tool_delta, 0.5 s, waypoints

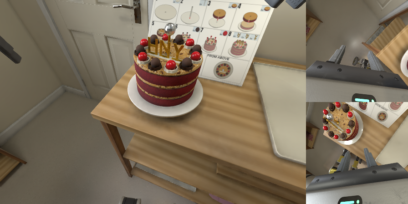R 191 41 237, -21 94 25, 92 11 38, 42. L -380 174 299, -4 97 26, 99 0 15, 68. Base. Camera 357, 0 74 67, 100 0 0

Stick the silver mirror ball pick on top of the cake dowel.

R497501499500499500500 L500500500 B500500500
